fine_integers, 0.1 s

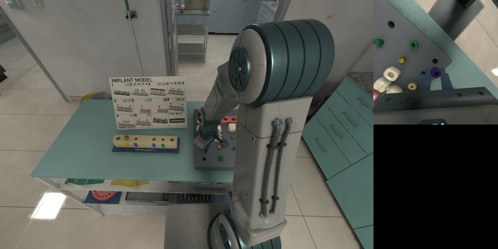R 391 61 117, 0 0 -100, -71 70 0, 21. Base. Camera 2 149 736, 66 -1 -75, -2 -100 0
39122,6128,11688,12068,-28979,-54,2063,0,0,0

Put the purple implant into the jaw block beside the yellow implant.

40422,10023,14326,17550,-25975,-82,0,2,1,1
